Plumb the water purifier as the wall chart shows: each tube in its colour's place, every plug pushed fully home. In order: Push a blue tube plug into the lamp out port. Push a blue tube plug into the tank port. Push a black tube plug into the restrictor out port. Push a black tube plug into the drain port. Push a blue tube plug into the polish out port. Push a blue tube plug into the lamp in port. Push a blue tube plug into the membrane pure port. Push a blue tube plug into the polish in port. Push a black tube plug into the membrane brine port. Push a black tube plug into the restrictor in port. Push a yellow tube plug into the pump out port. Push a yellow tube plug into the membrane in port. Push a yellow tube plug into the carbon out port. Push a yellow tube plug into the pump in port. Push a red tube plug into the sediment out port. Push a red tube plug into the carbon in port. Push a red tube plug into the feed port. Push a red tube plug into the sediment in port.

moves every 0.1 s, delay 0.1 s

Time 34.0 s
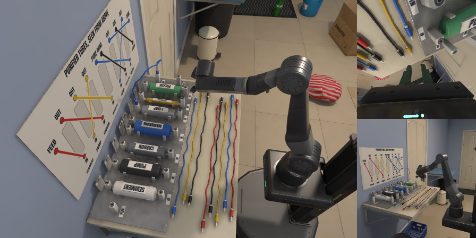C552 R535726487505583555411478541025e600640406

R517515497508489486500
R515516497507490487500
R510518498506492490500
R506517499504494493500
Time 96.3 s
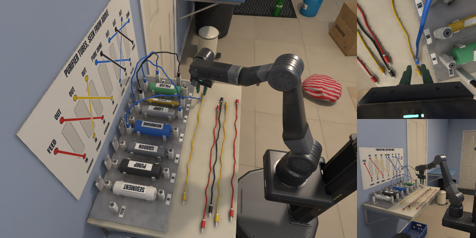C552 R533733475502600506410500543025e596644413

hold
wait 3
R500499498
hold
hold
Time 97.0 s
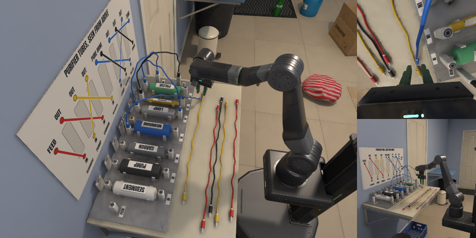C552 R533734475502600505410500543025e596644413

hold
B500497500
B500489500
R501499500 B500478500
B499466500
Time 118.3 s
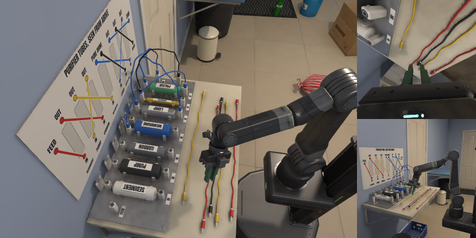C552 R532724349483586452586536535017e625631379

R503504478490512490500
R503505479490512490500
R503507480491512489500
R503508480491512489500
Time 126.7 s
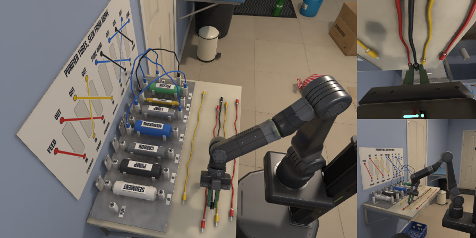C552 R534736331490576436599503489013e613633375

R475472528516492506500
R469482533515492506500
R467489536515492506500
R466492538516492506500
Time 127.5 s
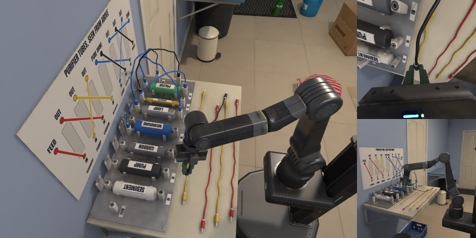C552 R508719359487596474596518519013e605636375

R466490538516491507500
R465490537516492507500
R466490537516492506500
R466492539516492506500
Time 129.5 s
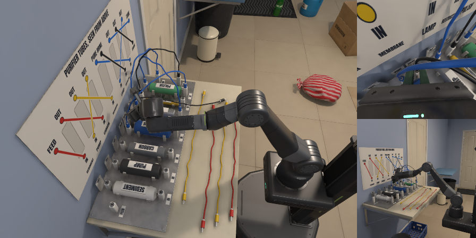C552 R447721433447571547565500576013e566660387

hold
hold
hold
hold
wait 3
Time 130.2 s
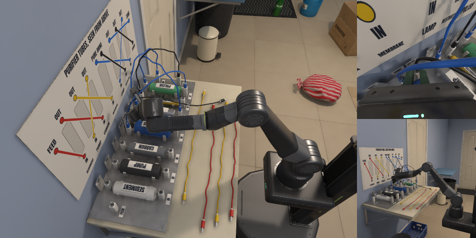C552 R447721433446571546565500576013e566660387

hold
hold
R500503500500501502500
R500507500500502503500
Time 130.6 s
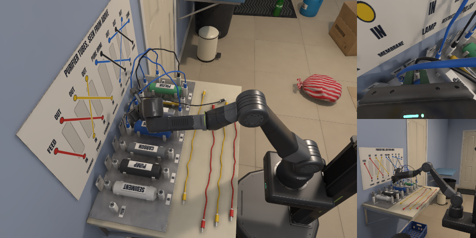C552 R447721433446571546565500576013e566660387

R501509500
R501510500
R501511500
R500513500
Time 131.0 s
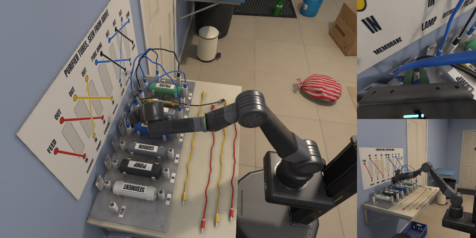C552 R447725433445569547567501575013e565661387

R500516501
R499516502
R499516502
hold
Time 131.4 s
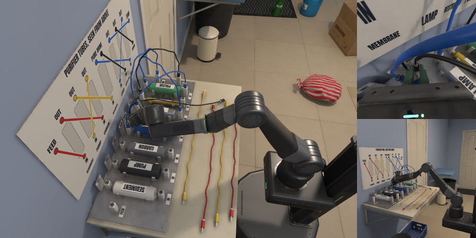C552 R447729433445568548566502575013e564662387

R499512501498500498500
hold
hold
R500506501
R501502500498500498512
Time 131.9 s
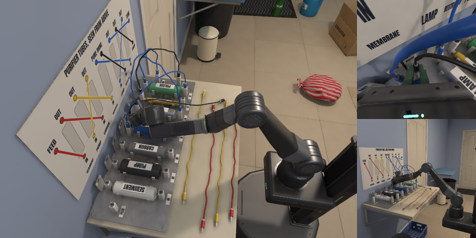C552 R447729433444568548566502575013e564662387

R501501500
hold
hold
R503496499
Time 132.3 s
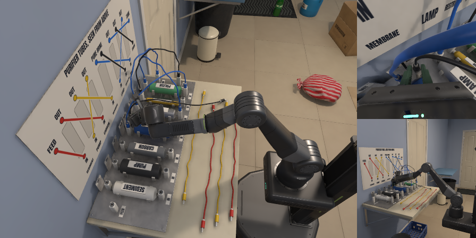C552 R446729433445569547567502575025e564662387

R511490493
R521485487500499499500
R530485482500495495500
R536488480499491489500
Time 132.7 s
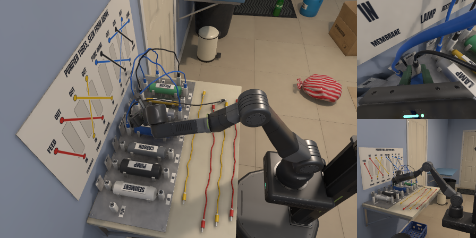C552 R451726430445570547566501575025e569658386

R540492481499490486500
R541495483499489486500
R543498486499489486500
R545499491500489485500
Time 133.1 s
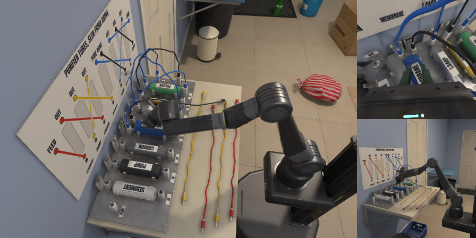C552 R467722422452579538553491584025e581648383

R545500499500488485500
R545502507499488485500
R544503514499489485500
R542503518499489485500
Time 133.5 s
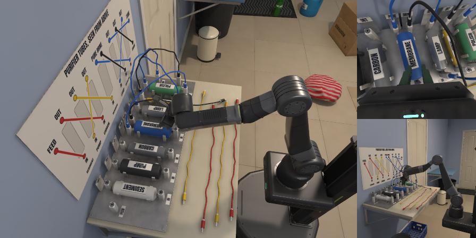C552 R487722421464588531535482592025e593641384

R540504522499489485500
R538504525499489485500
R538504526500489485500
R538504527500489485500
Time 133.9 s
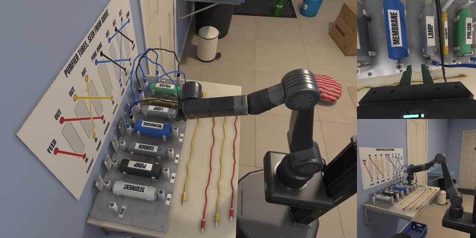C552 R504724430480595525514478597025e599638388

R537504527499489486500
R536504527499489486500
R537503527500489485500
R537503527500489485500
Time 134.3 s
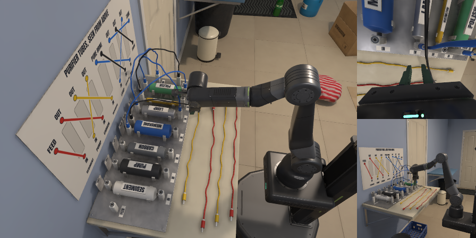C552 R520726442496598521492478597025e601638393

R536504527500489486500
R536504528500489486500
R537503528500489486500
R537503527500489486500
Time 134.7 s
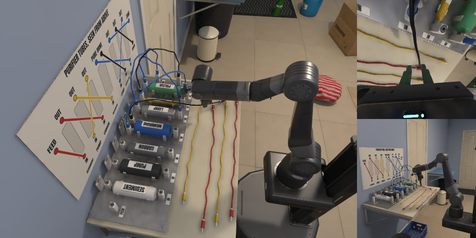C552 R536728454514597522471483594025e602638397

R536505527500489486500
R535506527500489485500
R533508526500489486500
R530511523500490488500
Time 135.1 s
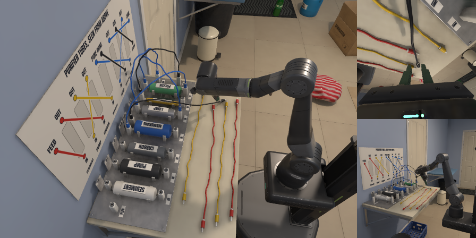C552 R552730466531592525453492588025e601639402

R522514516501493491500
R513514509501496494500
R506509504
R503503501
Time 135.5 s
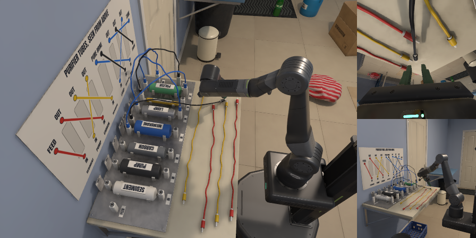C552 R561736474540587528442500582025e599641406

hold
hold
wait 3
R501500498
hold
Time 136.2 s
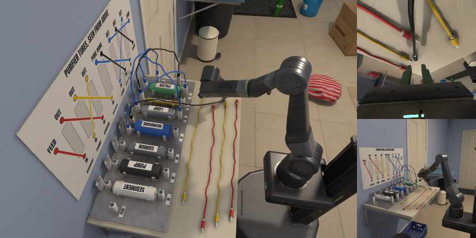C552 R562737474541587529442500582025e599641406

hold
hold
R500507499
R500514500
R501515500
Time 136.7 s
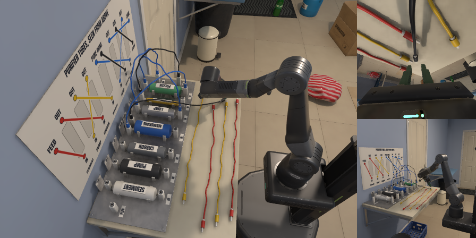C552 R562739474541587529442500582025e599641406

R502512499500501501500
R501510499
R501507499
R500504499
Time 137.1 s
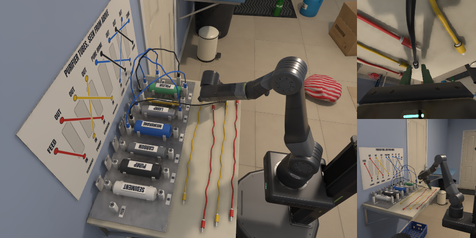C552 R562745474540587528443500582025e596643408

hold
hold
R502499499500500500475
hold
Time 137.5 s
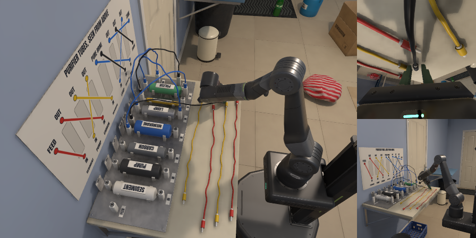C552 R562746474540587528443500582025e596643408

hold
hold
R500500500
hold
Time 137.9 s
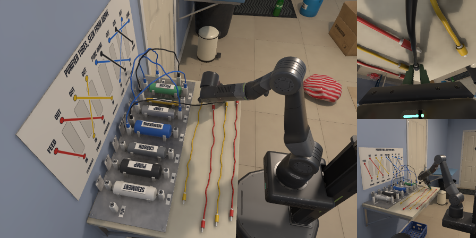C552 R562746474540587528443500582013e596643408

R500498500
R500488499499500502500
R499476499498501504500
R497472498497503509500
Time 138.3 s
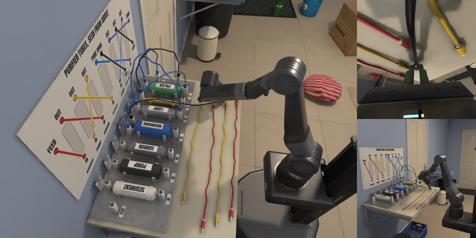C552 R562744474540588528443500582013e597642408

R494474497495505514500
R491475496494506516500
R488477495494506516500
R483480494494506516500
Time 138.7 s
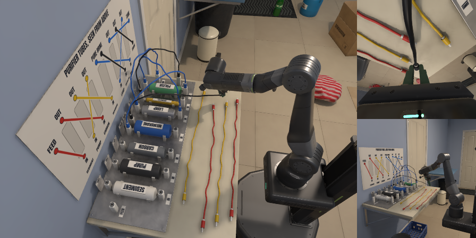C552 R559732473524595519449495586013e606638405

R478483494494506516500
R475486494494506516500
R475486493494506516500
R475486493495506516500
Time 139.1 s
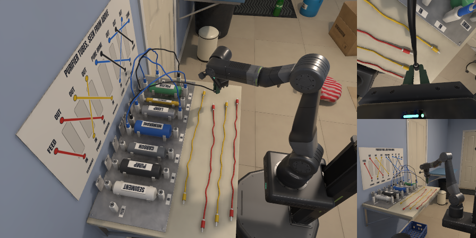C552 R550725471502600509459492591013e610636404

R475485494495506516500
R475485494494506516500
R475485494494506517500
R474486493494506516500
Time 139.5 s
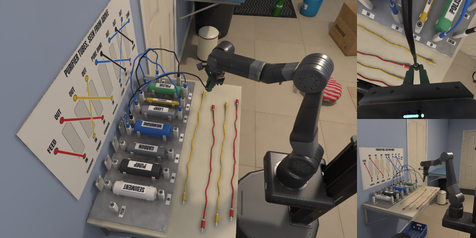C552 R538719468478598502470491595013e613635403

R473486494494506516500
R473489495494505517500
R473493495495505517500
R473500495495506516500
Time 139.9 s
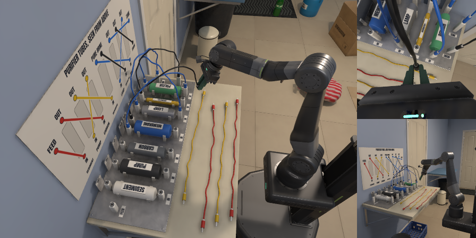C552 R526713466455589496480494598013e614635403

R473506496494506516500
R476510497494505515500
R479512498495505513500
R484514498498503508500
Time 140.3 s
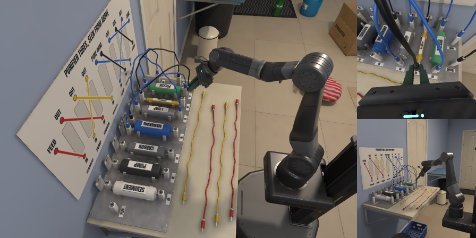C552 R514716465435576494489499599013e612636405

R489512498
R495507498
R499502499500500500500
hold
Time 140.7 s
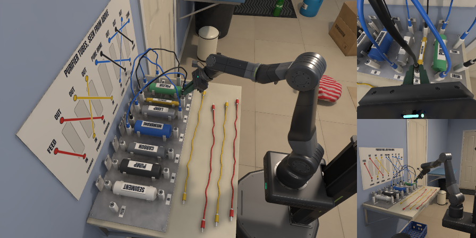C552 R509721464430571495492500600013e609637407

hold
hold
R500503499500500501500
R500508499
R501510499500500501500
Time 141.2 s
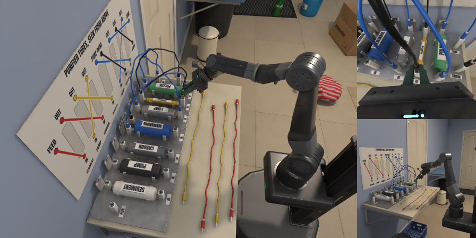C552 R509721464429570495492500600013e609638408

R501510499
R500512499
R500513499
R499516499
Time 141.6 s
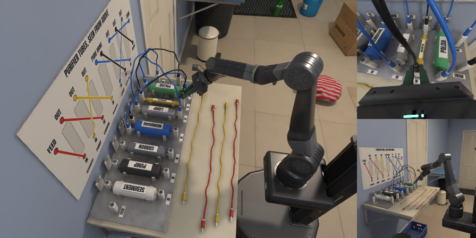C552 R509726464428570495492500600013e607638409

R498516499
R498515499
hold
hold
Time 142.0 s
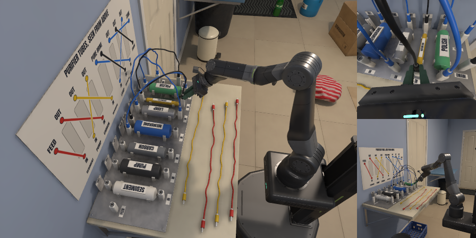C552 R509729464427568495492499600013e606639410

R500506499
R501502499500500497512
R501500499
hold
